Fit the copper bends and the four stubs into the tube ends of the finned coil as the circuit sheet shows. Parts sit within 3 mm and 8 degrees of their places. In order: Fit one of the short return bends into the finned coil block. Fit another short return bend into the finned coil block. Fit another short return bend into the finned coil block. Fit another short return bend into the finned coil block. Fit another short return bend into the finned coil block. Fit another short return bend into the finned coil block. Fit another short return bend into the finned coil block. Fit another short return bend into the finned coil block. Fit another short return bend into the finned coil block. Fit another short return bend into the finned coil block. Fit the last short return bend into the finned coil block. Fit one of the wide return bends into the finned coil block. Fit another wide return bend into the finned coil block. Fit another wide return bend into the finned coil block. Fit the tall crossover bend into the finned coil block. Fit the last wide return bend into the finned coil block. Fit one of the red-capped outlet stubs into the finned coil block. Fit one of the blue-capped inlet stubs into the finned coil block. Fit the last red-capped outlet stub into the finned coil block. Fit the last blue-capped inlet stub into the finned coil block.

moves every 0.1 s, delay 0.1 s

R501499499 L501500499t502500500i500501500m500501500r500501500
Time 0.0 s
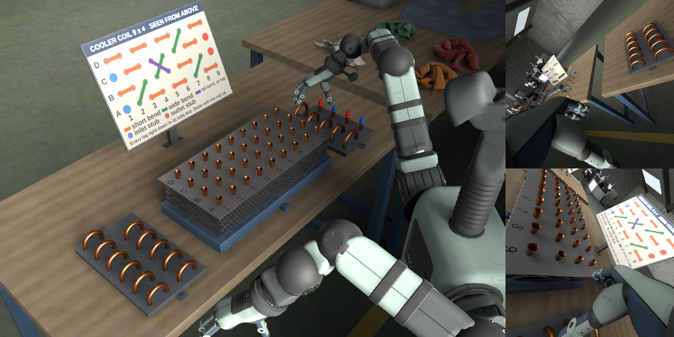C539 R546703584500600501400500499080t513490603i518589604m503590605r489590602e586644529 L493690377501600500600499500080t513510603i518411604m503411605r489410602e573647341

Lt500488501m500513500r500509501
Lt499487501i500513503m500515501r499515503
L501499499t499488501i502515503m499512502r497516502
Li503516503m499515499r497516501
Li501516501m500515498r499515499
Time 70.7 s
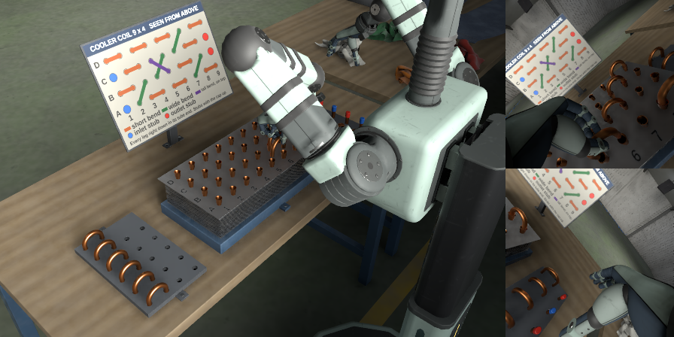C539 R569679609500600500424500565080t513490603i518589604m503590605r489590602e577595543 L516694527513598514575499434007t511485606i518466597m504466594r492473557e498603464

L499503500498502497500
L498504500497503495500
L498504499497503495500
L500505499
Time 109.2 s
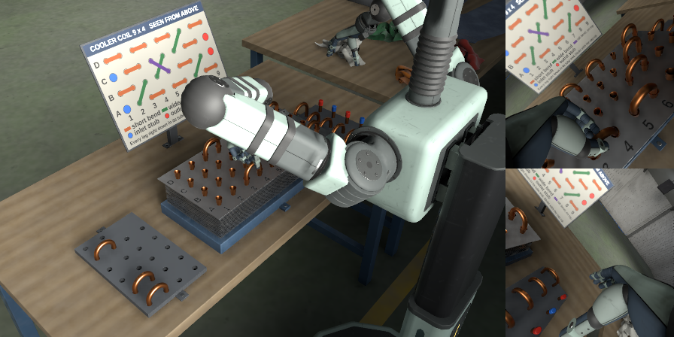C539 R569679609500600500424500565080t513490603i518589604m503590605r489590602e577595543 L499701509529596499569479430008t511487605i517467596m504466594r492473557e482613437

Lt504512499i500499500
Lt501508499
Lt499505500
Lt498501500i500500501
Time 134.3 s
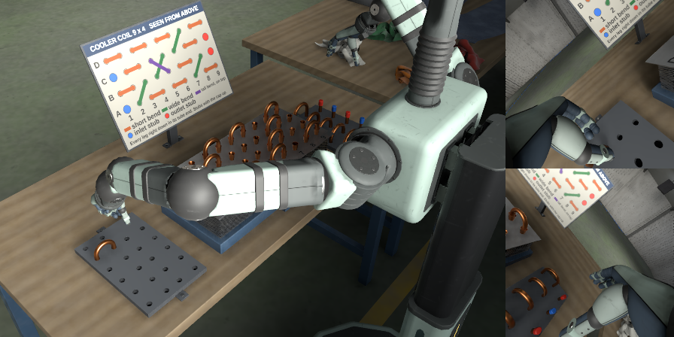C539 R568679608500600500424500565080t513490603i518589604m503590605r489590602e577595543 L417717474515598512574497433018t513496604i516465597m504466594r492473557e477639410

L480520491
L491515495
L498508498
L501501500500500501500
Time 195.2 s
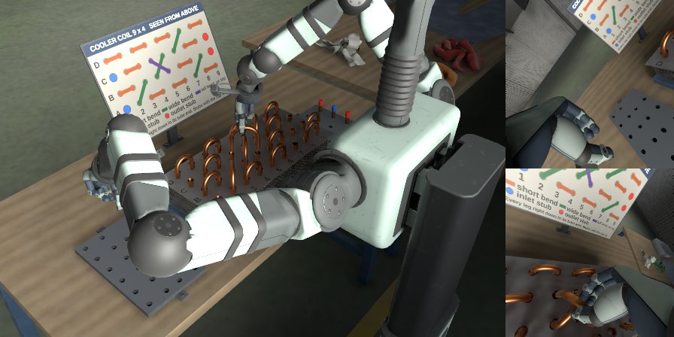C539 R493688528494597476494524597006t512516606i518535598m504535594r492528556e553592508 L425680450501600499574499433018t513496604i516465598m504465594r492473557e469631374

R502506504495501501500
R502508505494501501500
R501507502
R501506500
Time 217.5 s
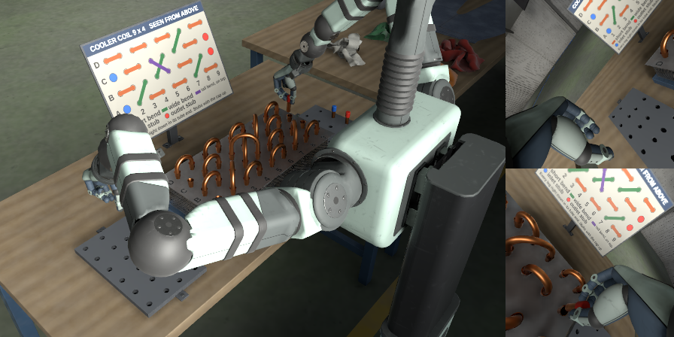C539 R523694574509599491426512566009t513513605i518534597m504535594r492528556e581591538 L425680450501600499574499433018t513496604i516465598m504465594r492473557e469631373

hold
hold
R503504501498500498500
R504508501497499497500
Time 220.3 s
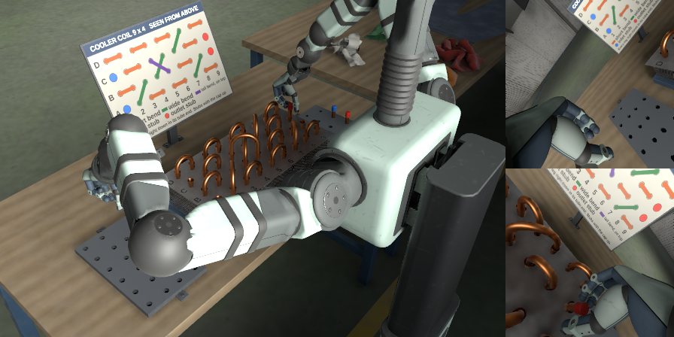C539 R524701575514598486426520565024t516497604i518534597m504534593r492528556e577595542 L425680450501600499574499433018t513496604i516465598m504465594r492473557e469631373

Rt499502500
Rt497501500
hold
R502500500t498501500
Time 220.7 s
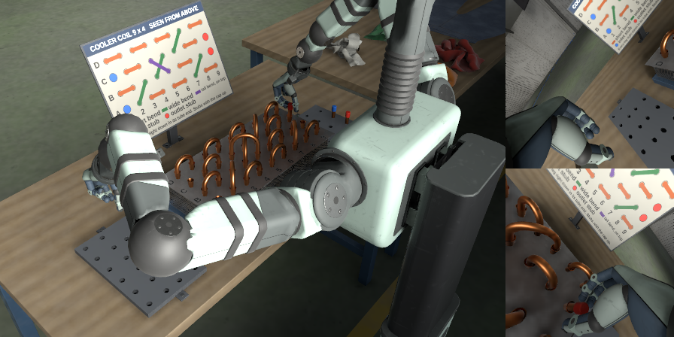C539 R524701575514598486426520565023t514499605i518534597m504535594r492528556e577595542 L425680450501600499574499433018t513496604i516465598m504465594r492473557e469631373

Rt499500500
R502500500
R502500500
hold
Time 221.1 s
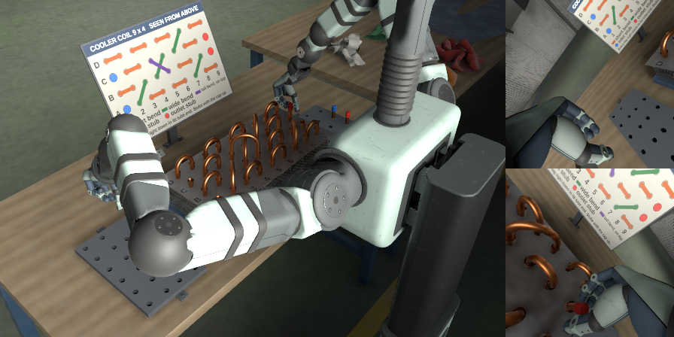C539 R524701575514598486426520565023t512499605i518534597m504535594r492528556e577595542 L425680450501600499574499433018t513496604i516465598m504465594r492473557e469631373

hold
R501492500
R502485501
R505484504
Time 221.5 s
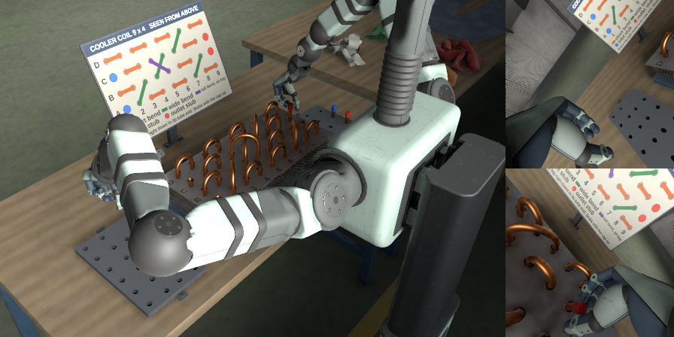C539 R524699575514598486426520565023t512499605i518534597m504535594r492528556e577595541 L425680450501600499574499433018t513496604i516465598m504465594r492473557e469631373

R509488508
R517496518
R525505529501500501500
R531513535e520515521
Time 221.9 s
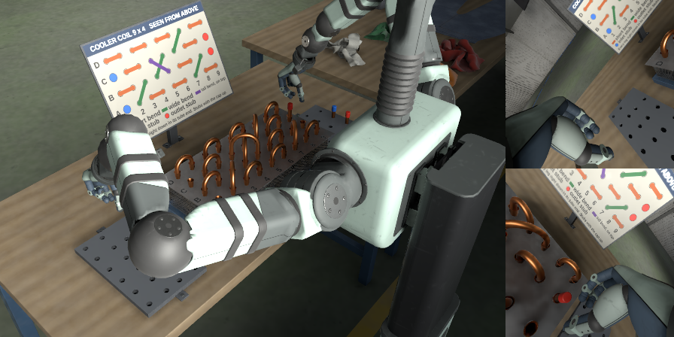C539 R529696581514598486426520565023t512499605i518534597m504535594r492528556e582593541 L425680450501600499574499433018t513496604i516465598m504465594r492473557e469631373

R534518538501500502500e520519523
R534520537502500502500e518520523
R534521535
R533523535502500501500
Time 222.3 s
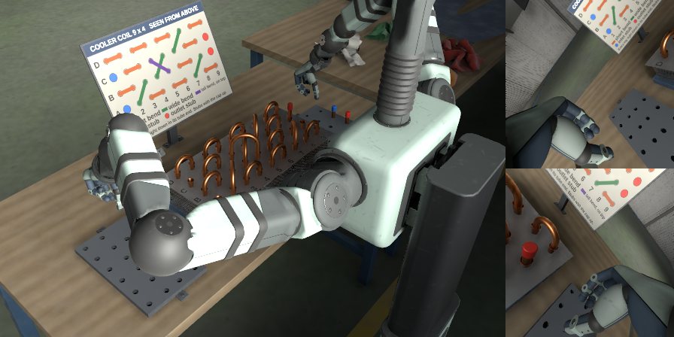C539 R542703597512599488426517565023t512499605i518534597m504535594r492528556e590600550 L425680451501600499574499433018t513496604i516465598m504465594r492473557e469631373

R532525535502500502500
R531526534502501502500
R530526533502501502500
R528526531
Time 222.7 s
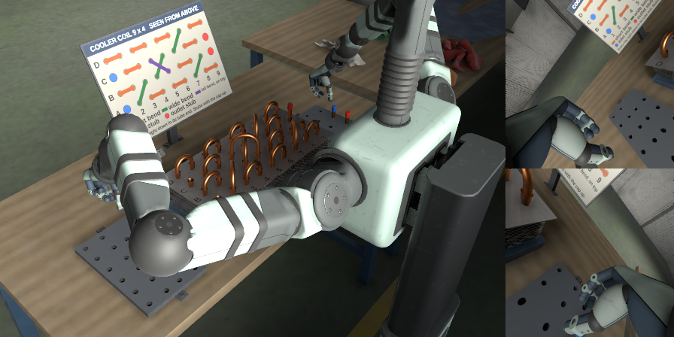C539 R555714612510599490426514566023t512499605i518534597m504535594r492528556e596611559 L425680450501600499574499433018t513496604i516465598m504465594r492473557e469631373

R525525527502500501500
R517521518
R509516509
R503509502
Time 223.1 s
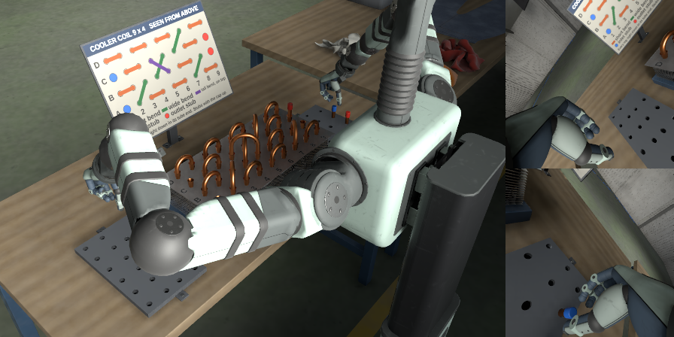C539 R564724623508599492426512566023t512499605i518534597m504535594r492528556e600623565 L426680451501600499574499433018t513496604i516465598m504465594r492473557e469631373

hold
hold
hold
hold
hold
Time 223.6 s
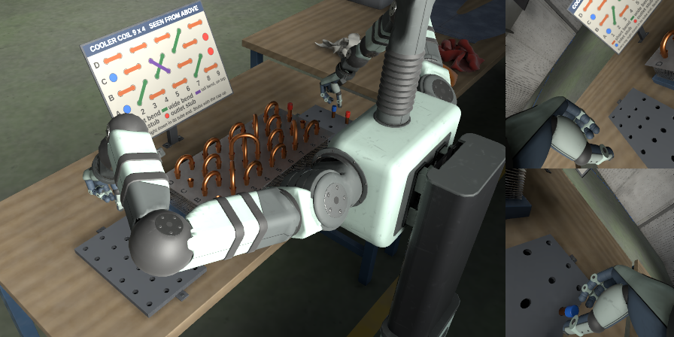C539 R564726623508599492426512566023t512499605i518534597m504535594r492528556e600625566 L426680450501600499574499433018t513496604i516465598m504465594r492473557e469631373

R500499499
R500498498
hold
R500499499
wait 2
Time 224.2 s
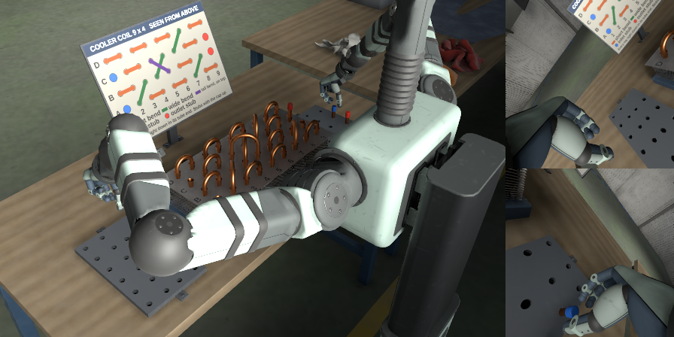C539 R564726623508599492426512566023t512499605i518534597m504535594r492528556e600625566 L426680450501600499574499433018t513496604i516465598m504465594r492473557e469631373

R501504499
R501508499
R502511499501500500500
R502511499
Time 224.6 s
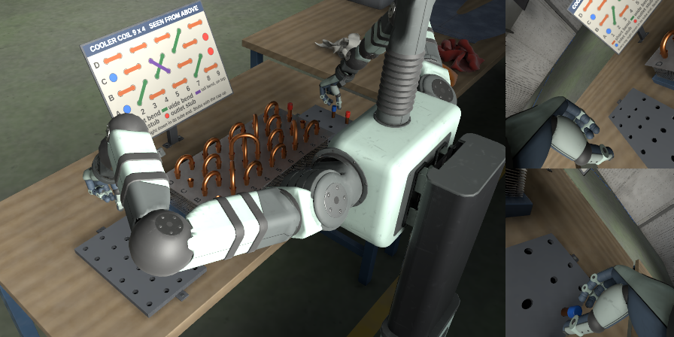C539 R564728623508599492426512566023t512499605i518534597m504535594r492528556e599626566 L426680450501600499574499433018t513496604i516465598m504465594r492473557e469631373

R503509498
R502505497
hold
R501500498
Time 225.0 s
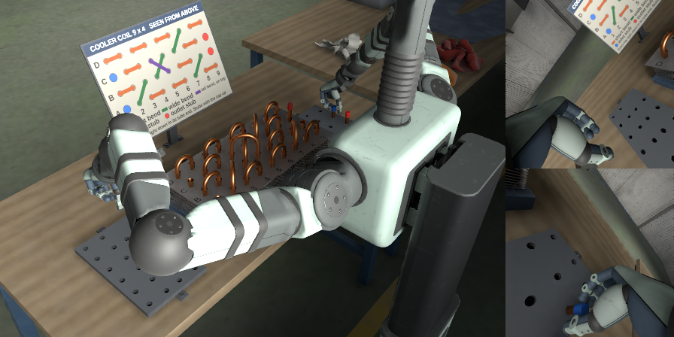C539 R564732622508599493426511566023t512499605i518534597m504535594r492528556e599629567 L426680451501600499574499433018t513496604i516465598m504465594r492473557e469631373

hold
hold
Rt500516501
hold
Rt500515500
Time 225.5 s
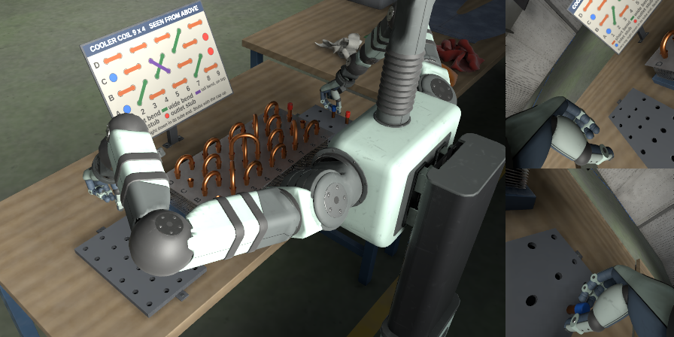C539 R564732622508599493426511566016t512506605i518534597m504535594r492528556e599629567 L426680450501600499574499433018t513496604i516465598m504465594r492473557e469631373

hold
Rt500509499m500499499
Rt499511498m500498498
Rt499513498i500500499m500496497
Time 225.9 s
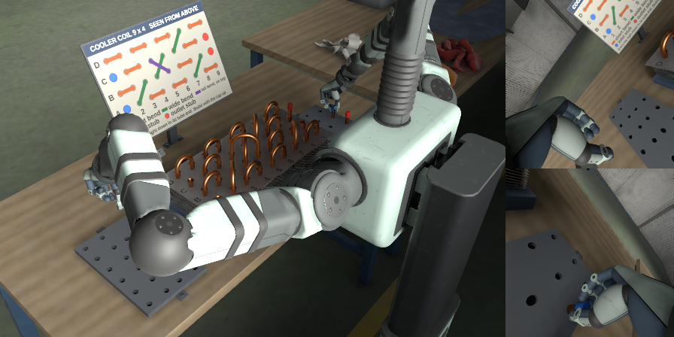C539 R564732622508599493426511566010t513513605i518534598m504536595r492528556e599629567 L426680450501600499574499433018t513496604i516465598m504465594r492473557e469631373

Rt499514498
Rt498512498m500496497
Rt497511499m500497498
hold
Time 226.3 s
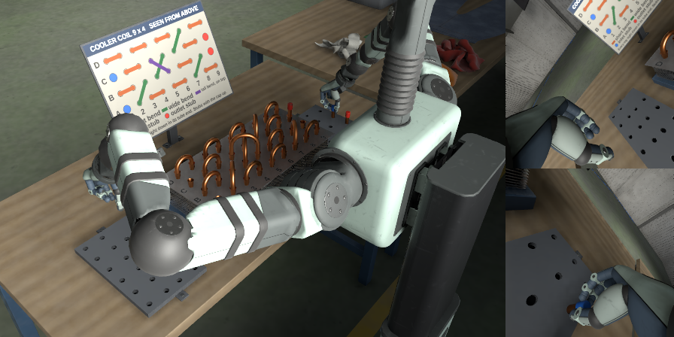C539 R564732622509599493426511566009t512514605i518535597m504537595r492528556e599629567 L426680450501600499574499433018t513496604i516465598m504465594r492473557e469631373

hold
Re505503501
Re514506501
Re519508501
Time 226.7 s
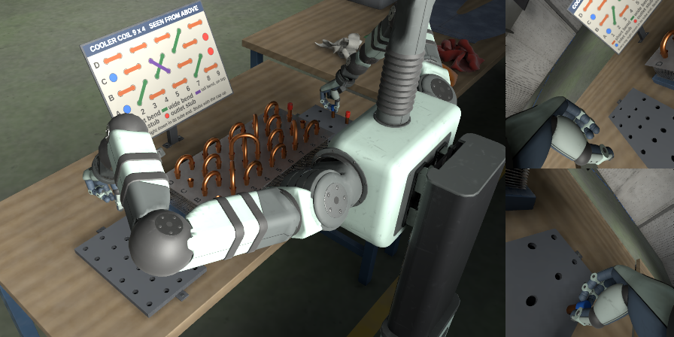C539 R564732622509599493426511566009t511514605i518535597m504538595r492528556e600629567 L425680450501600499574499433018t513496604i516465598m504465594r492473557e469631373

Re519510501
R500500500e518510500
Re517512500
Re516513500
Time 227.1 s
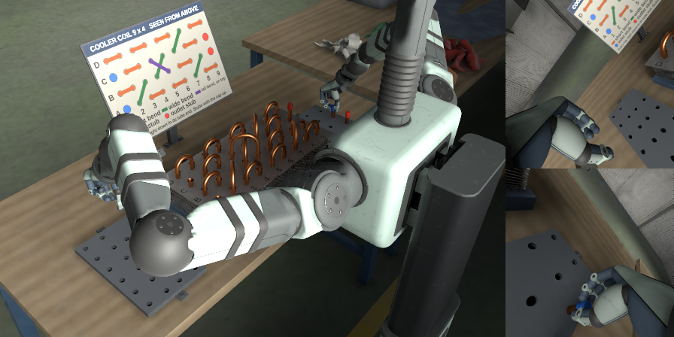C539 R564732622508599493426511566009t511514605i518535597m504538596r492528556e608632567 L426680450501600499574499433018t513496604i516465598m504465594r492473557e469631373

Re515515500
Re513515500
Re511515500
R501498499e510511499
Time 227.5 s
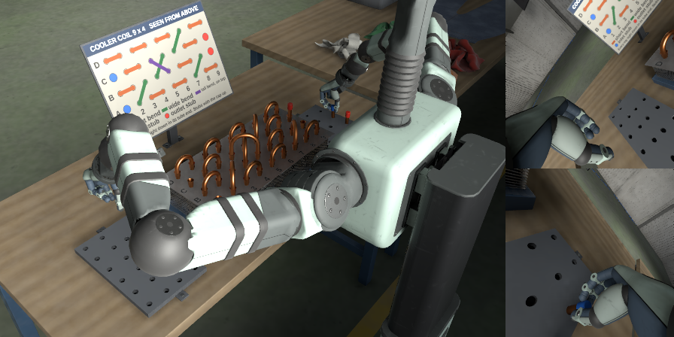C539 R564732622509599493426511566009t510514605i518535597m504538596r492528556e615638567 L426680450501600499574499433018t513496604i516465598m504465594r492473557e469631374

R501493499e506504499
R499486498500499500500e505497498
R498475497
R496466494
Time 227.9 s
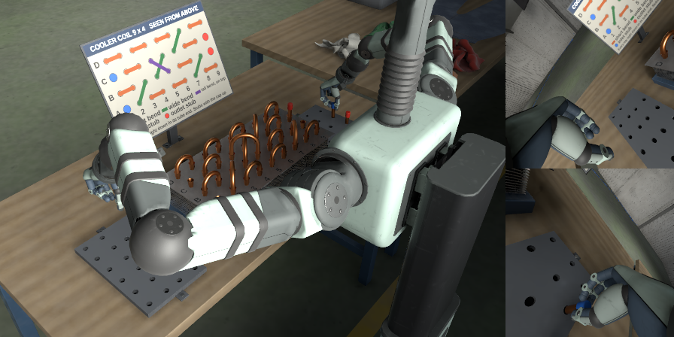C539 R564728622509599493425512566009t510515605i518535597m504538596r492528556e619640566 L426680451501600499574499433018t513496604i516465598m504465594r492473557e469631374

R491458488500499500500
R485454482500498500500
R480455477499498500500
R477457473499497500500
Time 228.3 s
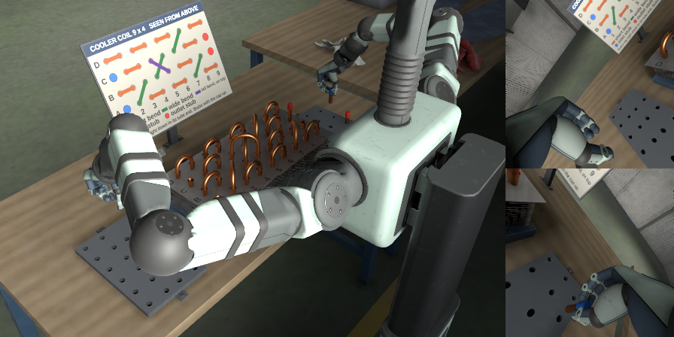C539 R560710617508599493424511564009t510515605i518535597m504538596r492528556e624634563 L426680450501600499574499433018t513496604i516465598m504465594r492473557e469631373

R475460470500497500500
R473463468500497500500
R472466466499497500500
R471468464499497499500
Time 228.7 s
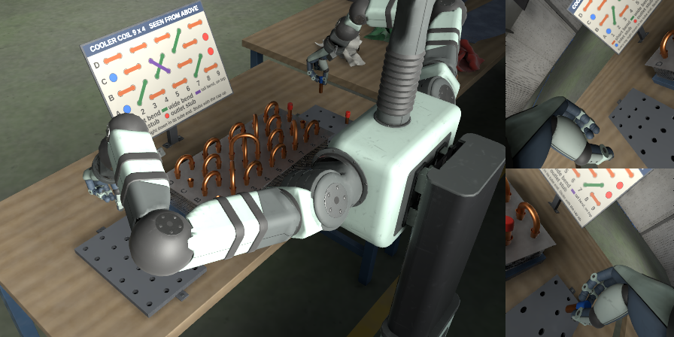C539 R549694604509599493422511561009t510515605i518535597m504538596r492528556e623626561 L426680450501600499574499433018t513496604i516465598m504465594r492473557e469631374

R469470463500497499500
R468472463500497500500e479479496
R468475462500497500500
R468478462499497500500
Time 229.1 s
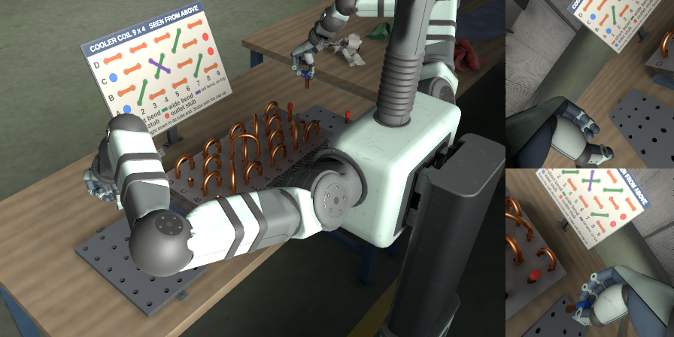C539 R535682588510599493419512558009t510515605i518535597m504538596r492528556e616616559 L425680450501600499574499433018t513496604i516465598m504465594r492473557e469631374

R467481461499496500500
R466483460500496500500
R466485459500496500500
R466487459500497501500
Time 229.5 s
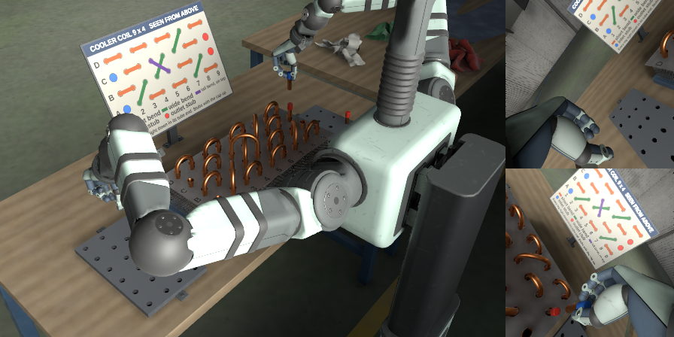C539 R521674571511599494416512553009t510515605i518535597m504538596r492528556e605606556 L425680450501600499574499433018t513496604i516465598m504465594r492473557e469631374

R465490459500497501500e465488490
R465492459499496500500
R465495459499496500500
R465497459500497500500
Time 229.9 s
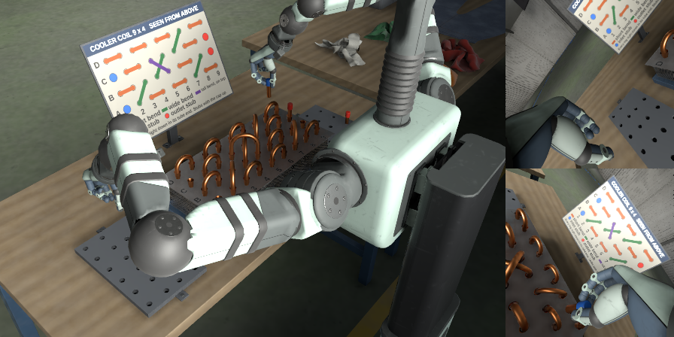C539 R505671553511599494413513548009t510515605i518535597m504538596r492528556e590600550 L425680450501600499574499433018t513496604i516465598m504465594r492473557e469631373

R465499459500497500500
R465501459500496501500
R465504459500496501500
R465506460500497500500
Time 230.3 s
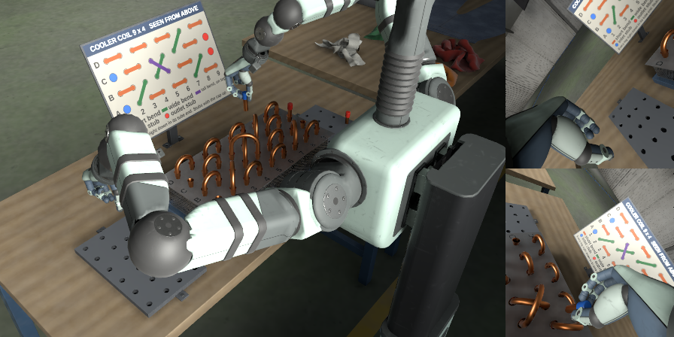C539 R490671536511599494411513544009t510515605i518535597m504538596r492528556e573597542 L425680450501600499574499433018t513496604i516465598m504465594r492473557e469631373

R466509460500497500500e459508477
R466512460500497501500e460512477
R467514461500498501500
R467517461500498501500
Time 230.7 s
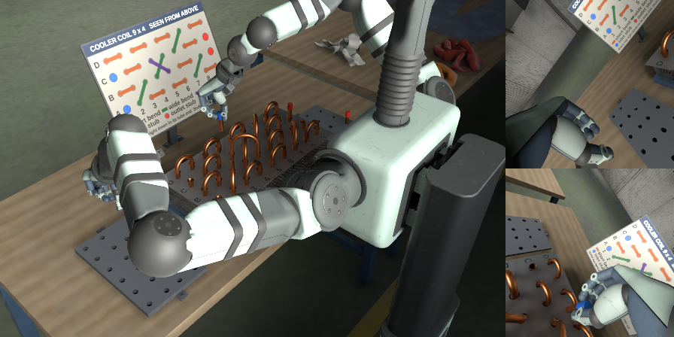C539 R474676518512599495409513540009t510515605i518535597m504538596r492528556e556599531 L425680450501600499574499433018t513496604i516465598m504465594r492473557e469631373

R468521462500497500500
R471524465500497500500
R475527471500498501500
R482528478e476528484
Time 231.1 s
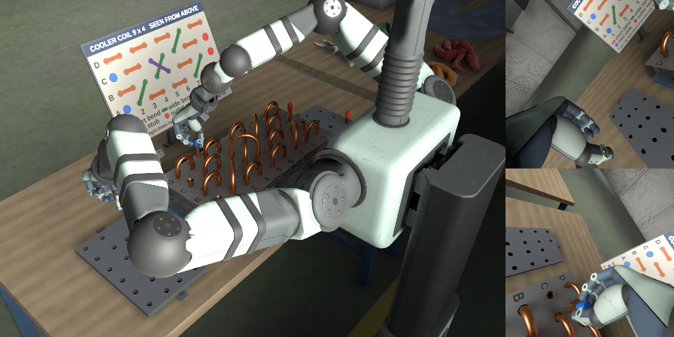C539 R461685502513599495408514537009t510515605i518535597m504538596r492528556e541607518 L425680450501600499574499433018t513496604i516465598m504465594r492473557e469631374

R491524488
R498517496
hold
R502501500
